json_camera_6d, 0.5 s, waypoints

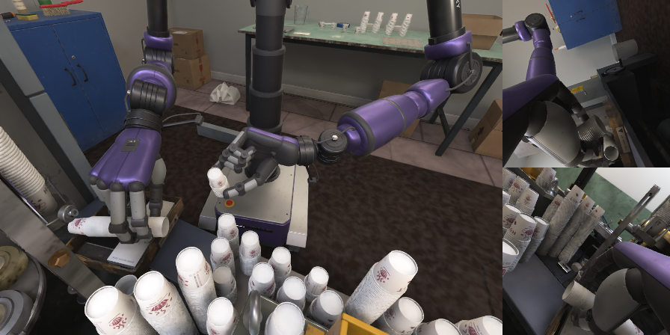R -265 146 583, -3 93 36, -5 36 -93, 51, tips 26 43 217, 42 119 219, 11 121 219, -18 75 98, -39 73 89. L -86 46 667, -73 61 -30, 68 60 -43, 25, tips 26 -46 217, 26 -118 219, 12 -77 114, -17 -73 102, -38 -71 93. Camera 1154, 1 -75 -66
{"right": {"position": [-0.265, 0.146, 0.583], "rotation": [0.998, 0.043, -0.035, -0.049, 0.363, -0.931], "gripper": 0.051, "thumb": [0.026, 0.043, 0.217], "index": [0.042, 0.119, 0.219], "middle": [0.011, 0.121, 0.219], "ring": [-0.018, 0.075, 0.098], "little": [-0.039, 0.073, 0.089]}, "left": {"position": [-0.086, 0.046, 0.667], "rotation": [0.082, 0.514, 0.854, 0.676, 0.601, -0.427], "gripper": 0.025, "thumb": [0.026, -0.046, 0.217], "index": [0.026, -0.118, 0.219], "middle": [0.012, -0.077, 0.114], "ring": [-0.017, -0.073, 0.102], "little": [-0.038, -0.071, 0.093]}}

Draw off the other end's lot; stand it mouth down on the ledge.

{"right": {"position": [-0.264, 0.113, 0.570], "rotation": [0.998, 0.043, -0.035, -0.048, 0.361, -0.931], "gripper": 0.067, "thumb": [0.027, 0.035, 0.217], "index": [0.041, 0.128, 0.220], "middle": [0.011, 0.129, 0.219], "ring": [-0.017, 0.070, 0.108], "little": [-0.038, 0.069, 0.097]}, "left": {"position": [-0.104, 0.080, 0.657], "rotation": [0.026, 0.641, 0.767, 0.757, 0.489, -0.434], "gripper": 0.010, "thumb": [0.027, -0.051, 0.217], "index": [0.027, -0.114, 0.218], "middle": [0.012, -0.077, 0.114], "ring": [-0.018, -0.073, 0.102], "little": [-0.037, -0.071, 0.093]}}
